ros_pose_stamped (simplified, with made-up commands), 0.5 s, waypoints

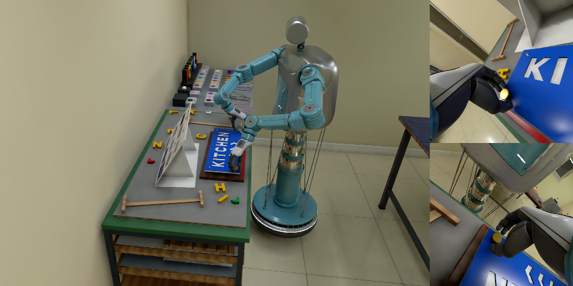R 376 84 900, -4 1 -100, -96 26 4, 36, tips 15 21 124, 24 72 126, 6 72 125. L 449 466 899, 2 3 -100, -66 -75 -4, 35, tips 15 -22 125, 24 -72 125, 6 -72 125. Base. Camera 686 1811 1820, -8 -86 -50, -100 8 2
right_pose: {position: {x: 0.3760, y: 0.0841, z: 0.9002}, orientation: {x: 0.608, y: -0.794, z: -0.015, w: 0.013}}
right_gripper: {position: 0.0362}
right_thumb: {thumb_x: 0.0151, thumb_y: 0.0212, thumb_z: 0.1239}
right_index: {index_x: 0.0243, index_y: 0.0723, index_z: 0.1255}
right_middle: {middle_x: 0.0065, middle_y: 0.0724, middle_z: 0.1254}
left_pose: {position: {x: 0.4489, y: 0.4657, z: 0.8988}, orientation: {x: -0.935, y: 0.354, z: -0.006, w: 0.017}}
left_gripper: {position: 0.0348}
left_thumb: {thumb_x: 0.0150, thumb_y: -0.0219, thumb_z: 0.1246}
left_index: {index_x: 0.0238, index_y: -0.0715, index_z: 0.1249}
left_middle: {middle_x: 0.0061, middle_y: -0.0719, middle_z: 0.1253}
base: {forward: 0.0000, left: 0.0000, turn_left: 0.000}

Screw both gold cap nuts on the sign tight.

right_pose: {position: {x: 0.3783, y: 0.0838, z: 0.8985}, orientation: {x: 0.422, y: -0.906, z: -0.012, w: 0.006}}
right_gripper: {position: 0.0077}
right_thumb: {thumb_x: 0.0161, thumb_y: 0.0342, thumb_z: 0.1227}
right_index: {index_x: 0.0235, index_y: 0.0618, index_z: 0.1248}
right_middle: {middle_x: 0.0065, middle_y: 0.0626, middle_z: 0.1246}
left_pose: {position: {x: 0.4484, y: 0.4662, z: 0.8987}, orientation: {x: -0.841, y: 0.540, z: -0.009, w: 0.015}}
left_gripper: {position: 0.0070}
left_thumb: {thumb_x: 0.0152, thumb_y: -0.0320, thumb_z: 0.1246}
left_index: {index_x: 0.0238, index_y: -0.0605, index_z: 0.1259}
left_middle: {middle_x: 0.0061, middle_y: -0.0646, middle_z: 0.1253}
base: {forward: 0.0000, left: 0.0001, turn_left: 0.000}
